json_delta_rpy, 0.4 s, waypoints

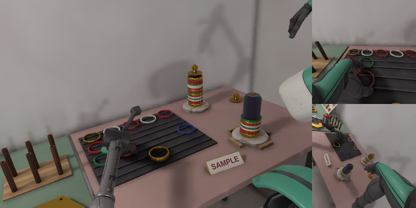R 420 -198 365, 0 -1 -100, 87 50 -1, 96, tips 15 -12 123, 21 106 124, 4 106 125, -13 107 122, -28 104 102. L 663 341 28, 31 -49 -82, -89 -45 -7, 65, tips 18 -14 126, 24 -97 126, 3 -92 125, -10 -40 66, -21 -39 59. Base. Camera -43 504 507, 84 -35 -41, -41 -91 -9

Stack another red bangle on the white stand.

{"left": {"position": {"x": -29.1, "y": -85.5, "z": 101.5}, "rotation": {"roll": 0.2, "pitch": -0.2, "yaw": -8.1}, "grip": 0.52, "thumb": {"thumb_x": -1.0, "thumb_y": -6.1, "thumb_z": -0.3}, "index": {"index_x": 0.1, "index_y": -0.9, "index_z": -0.1}, "middle": {"middle_x": 0.4, "middle_y": 5.9, "middle_z": -0.1}, "ring": {"ring_x": -0.3, "ring_y": -0.8, "ring_z": 0.1}, "little": {"little_x": 0.3, "little_y": 0.0, "little_z": -0.1}}}
